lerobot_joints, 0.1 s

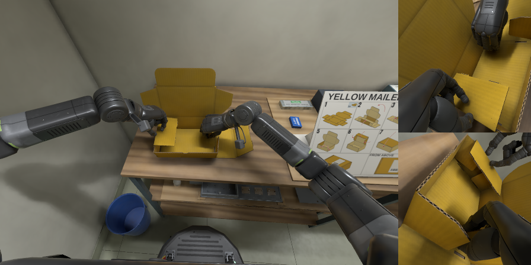R joints 45 24 -51 87 66 -60 -51, 503 -28 839, 27 5 -96, 5 100 7, 0, tips 16 41 124, 19 54 126, 5 51 124, -13 50 120, -27 52 109. L joints 73 55 -83 112 63 -52 24, 462 167 914, 0 1 -100, -79 61 1, 9, tips 12 -29 123, 16 -61 123, 6 -45 63, -10 -43 56, -22 -42 51. Torso joints 317. Base. Head 2 50. Camera 75 3 1402, 62 2 -78, 3 -100 0
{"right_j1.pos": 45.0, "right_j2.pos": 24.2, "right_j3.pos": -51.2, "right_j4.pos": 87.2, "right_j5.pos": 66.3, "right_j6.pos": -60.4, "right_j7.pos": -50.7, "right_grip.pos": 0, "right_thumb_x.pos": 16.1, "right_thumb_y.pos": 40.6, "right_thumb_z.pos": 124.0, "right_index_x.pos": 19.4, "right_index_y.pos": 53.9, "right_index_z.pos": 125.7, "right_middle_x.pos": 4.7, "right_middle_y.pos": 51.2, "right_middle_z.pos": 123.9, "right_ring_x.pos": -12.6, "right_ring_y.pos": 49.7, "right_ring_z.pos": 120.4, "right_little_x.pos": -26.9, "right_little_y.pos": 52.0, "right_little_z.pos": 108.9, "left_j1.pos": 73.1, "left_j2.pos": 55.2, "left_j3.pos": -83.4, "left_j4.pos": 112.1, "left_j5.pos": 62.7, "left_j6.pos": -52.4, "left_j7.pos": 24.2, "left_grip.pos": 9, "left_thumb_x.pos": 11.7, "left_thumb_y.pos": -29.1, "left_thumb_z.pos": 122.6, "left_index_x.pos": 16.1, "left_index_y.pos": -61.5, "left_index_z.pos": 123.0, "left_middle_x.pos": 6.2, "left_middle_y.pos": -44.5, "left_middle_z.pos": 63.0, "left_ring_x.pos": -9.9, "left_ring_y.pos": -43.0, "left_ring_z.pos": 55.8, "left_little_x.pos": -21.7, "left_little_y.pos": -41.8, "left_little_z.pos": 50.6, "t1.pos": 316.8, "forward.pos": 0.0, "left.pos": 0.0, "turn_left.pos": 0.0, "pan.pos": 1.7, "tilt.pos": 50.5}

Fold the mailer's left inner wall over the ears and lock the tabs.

{"right_j1.pos": 44.4, "right_j2.pos": 23.5, "right_j3.pos": -52.1, "right_j4.pos": 84.8, "right_j5.pos": 66.0, "right_j6.pos": -59.9, "right_j7.pos": -52.1, "right_grip.pos": 0, "right_thumb_x.pos": 17.7, "right_thumb_y.pos": 61.8, "right_thumb_z.pos": 115.0, "right_index_x.pos": 20.0, "right_index_y.pos": 39.2, "right_index_z.pos": 120.1, "right_middle_x.pos": 4.9, "right_middle_y.pos": 48.6, "right_middle_z.pos": 123.1, "right_ring_x.pos": -11.9, "right_ring_y.pos": 49.8, "right_ring_z.pos": 120.2, "right_little_x.pos": -26.9, "right_little_y.pos": 52.0, "right_little_z.pos": 108.9, "left_j1.pos": 73.7, "left_j2.pos": 53.8, "left_j3.pos": -83.3, "left_j4.pos": 112.2, "left_j5.pos": 62.0, "left_j6.pos": -56.9, "left_j7.pos": 29.7, "left_grip.pos": 0, "left_thumb_x.pos": 15.7, "left_thumb_y.pos": -35.0, "left_thumb_z.pos": 120.6, "left_index_x.pos": 16.3, "left_index_y.pos": -60.0, "left_index_z.pos": 122.8, "left_middle_x.pos": 6.2, "left_middle_y.pos": -44.6, "left_middle_z.pos": 63.0, "left_ring_x.pos": -10.0, "left_ring_y.pos": -43.3, "left_ring_z.pos": 55.6, "left_little_x.pos": -21.3, "left_little_y.pos": -41.9, "left_little_z.pos": 50.6, "t1.pos": 316.0, "forward.pos": 0.0, "left.pos": 0.1, "turn_left.pos": 0.0, "pan.pos": 1.7, "tilt.pos": 50.4}
